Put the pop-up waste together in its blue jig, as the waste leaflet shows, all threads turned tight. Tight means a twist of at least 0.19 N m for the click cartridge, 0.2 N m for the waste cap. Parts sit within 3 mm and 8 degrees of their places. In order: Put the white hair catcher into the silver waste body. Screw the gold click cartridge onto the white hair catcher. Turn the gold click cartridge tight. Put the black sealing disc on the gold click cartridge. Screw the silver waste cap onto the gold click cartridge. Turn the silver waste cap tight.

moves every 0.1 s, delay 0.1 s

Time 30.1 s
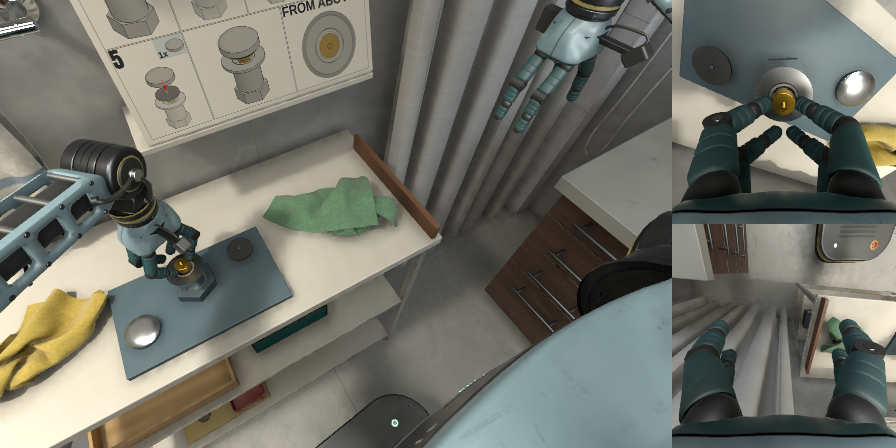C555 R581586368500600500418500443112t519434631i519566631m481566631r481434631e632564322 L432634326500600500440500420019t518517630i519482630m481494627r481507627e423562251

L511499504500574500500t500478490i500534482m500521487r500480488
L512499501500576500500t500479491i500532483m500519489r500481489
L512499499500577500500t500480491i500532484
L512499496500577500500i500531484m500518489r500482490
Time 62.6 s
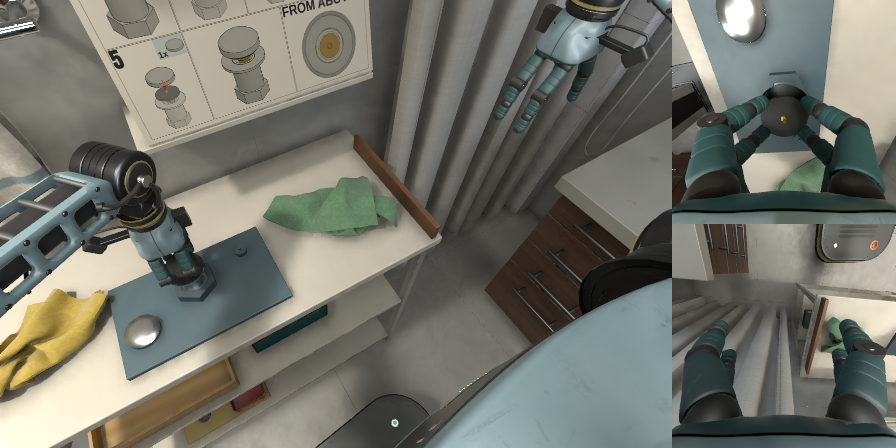C555 R581586368500600500418500443112t519434631i519566631m481566631r481434631e632564321 L436633323500600500458500591031t519524630i519477631m481477630r481523630e422562249

hold
L500500499500499499500t500497499i500506498m500505498r500494498
Lt500499500i500502500m500502500r500498500
L500499499500498499500t500501500i500499500m500499500r500501500
L500498498500497500500t500504500i500497500m500496500r500503500
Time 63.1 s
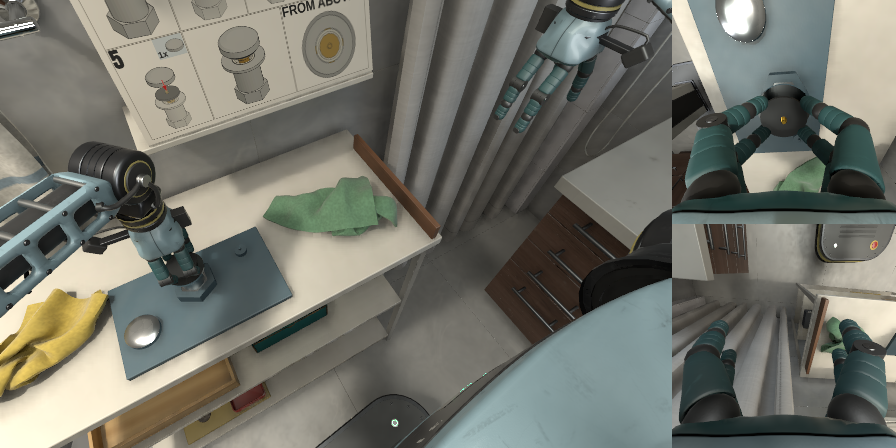C555 R581586368500600500418500443112t519434631i519566631m481566631r481434631e632564321 L436633323500600500457500590032t519524630i519476631m481477630r481524631e422562249

L499492497500493500500t500505500i500495500m500494500r500505500
L497485494500488500500t500512500i500488500m500487500r500512500
L489483486501480500500t500509500i500490500m500490500
L481488475500472500500i500493500r500507500
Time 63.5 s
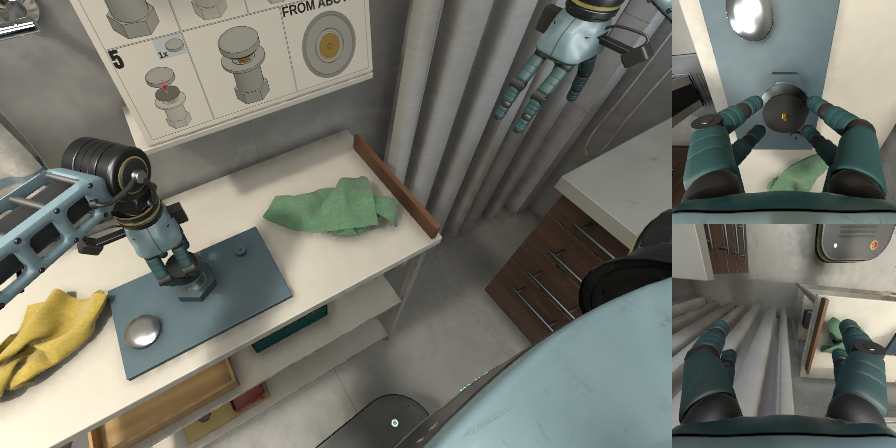C555 R581586368500600500418500443112t519434631i519566631m481566631r481434631e632564321 L435630322500600500449500586049t519533631i519468631m481468631r481531631e422561248

L474498467500464500500
L471509463500459500500i500499500
L472518464500455500500
L474523466500454499500
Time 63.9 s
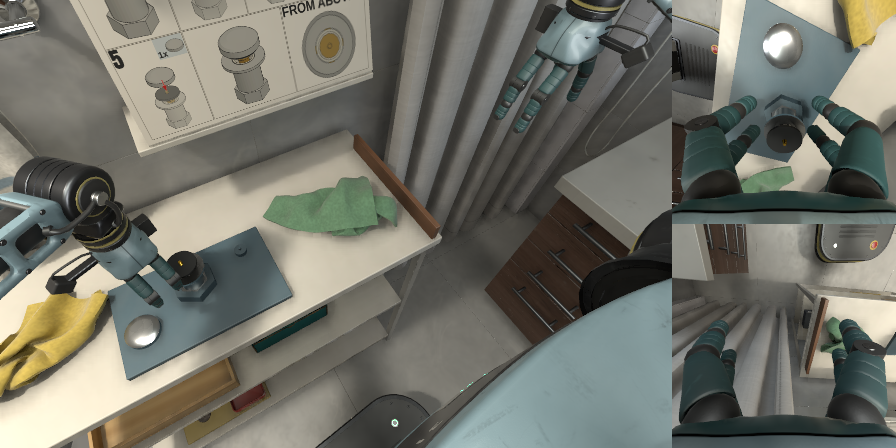C555 R581586368500600500418500443112t519434631i519566631m481566631r481434631e632564321 L427630312500600501418499558056t519536630i519464631m481464630r481536631e417560239

L477525471500455499500
L481526475499458500500
L486525481499464500500e497506489
L490522487500470500500
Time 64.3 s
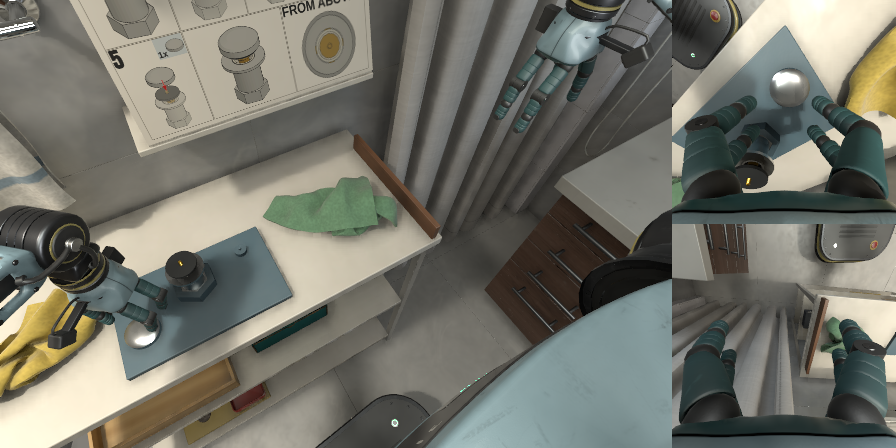C555 R581586368500600500418500443112t519434631i519566631m481566631r481434631e632564321 L420638302500600500401500510056t519536630i519464631m481464630r481536631e413563229

L494517492500480500500
L497511496
hold
L500502499
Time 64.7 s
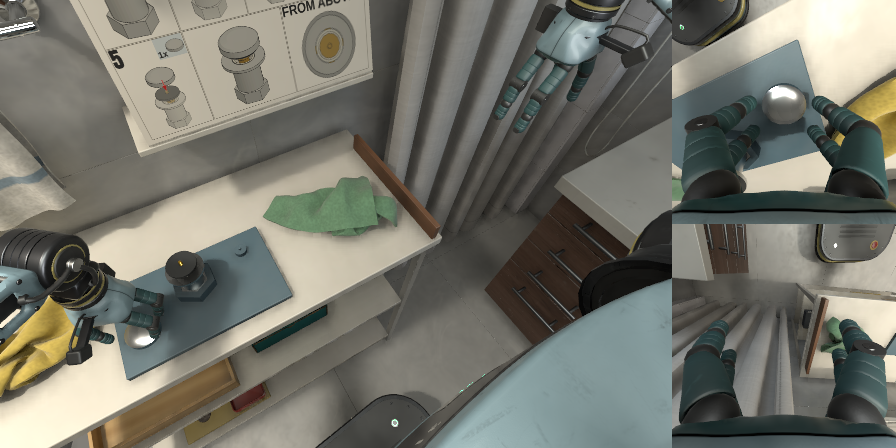C555 R581586368500600500418500443112t519434631i519566631m481566631r481434631e632564321 L418644300500600500401500488056t519536630i519464631m481464630r481536631e413564227

hold
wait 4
L500503499
L500506499
L500510498
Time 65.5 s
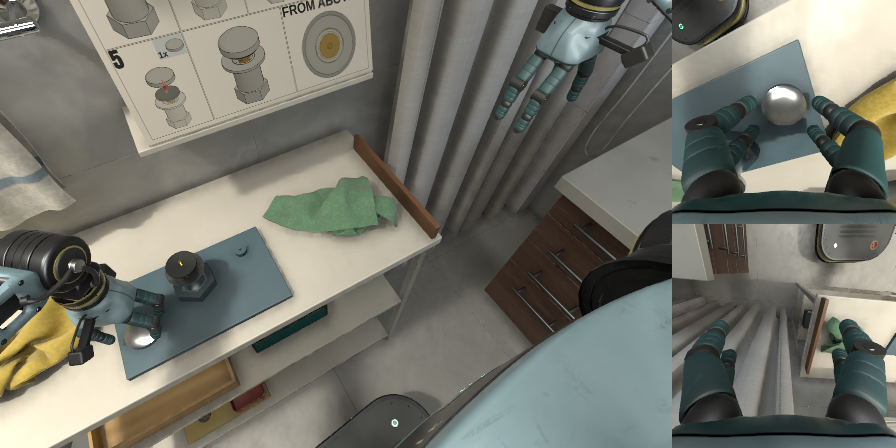C555 R581586368500600500418500443112t519434631i519566631m481566631r481434631e632564321 L418645300500600500401500488056t519536630i519464631m481464630r481536631e413564228

L500512498
L500513498
L500512499
L500508499
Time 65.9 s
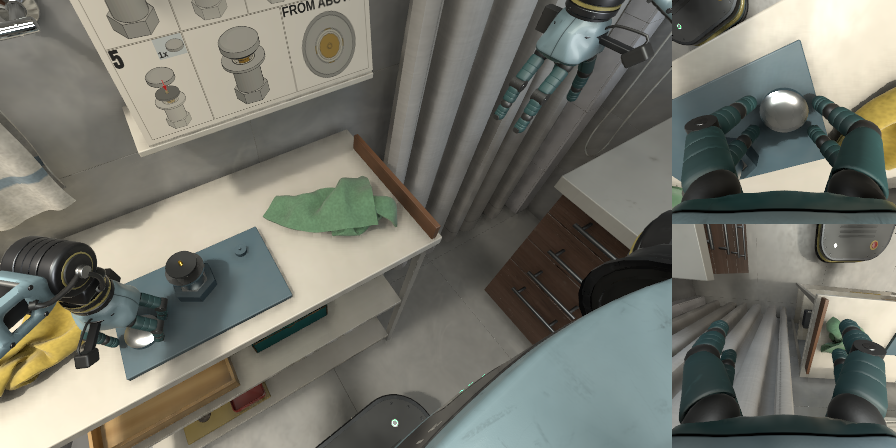C555 R581586368500600500418500443112t519434631i519566631m481566631r481434631e632564321 L418648300500600500401500488056t519536630i519464631m481464630r481536631e413566228

L500506499
hold
hold
hold
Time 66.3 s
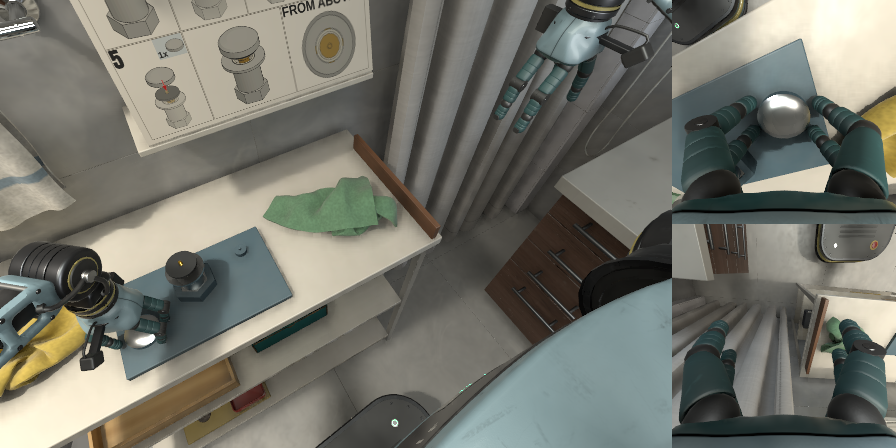C555 R581586368500600500418500443112t519434631i519566631m481566631r481434631e632564321 L418651300500600500401500488056t519536630i519464631m481464630r481536631e414567229

Lt499489501i500511501m500511501r500489501
Lt499497500i500505500m500505500r500495500
Lt500494499i500511499m500510499r500489499
Lt500494499i500512498m500510498r500489498
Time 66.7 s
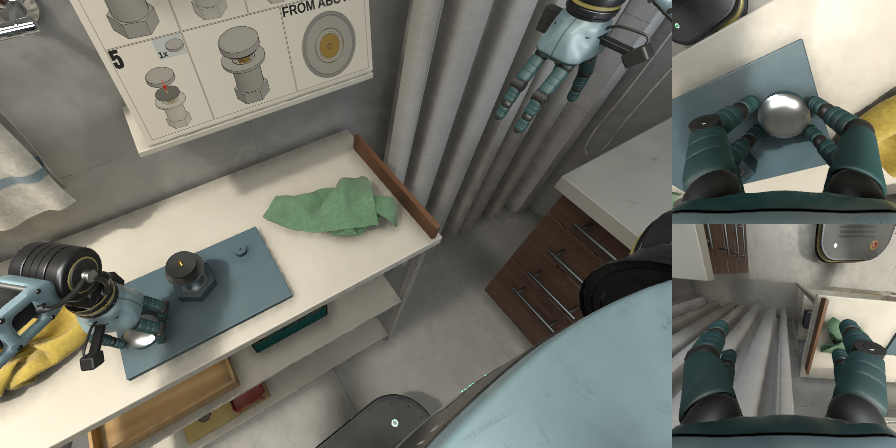C555 R581586368500600500418500443112t519434631i519566631m481566631r481434631e632564321 L418651300500600500401500488048t518531631i519467631m481469631r481532631e414567229

Lt500493499m500510498
Lm500510499r500489498
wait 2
L500491499500497500500
L501480500500493500500
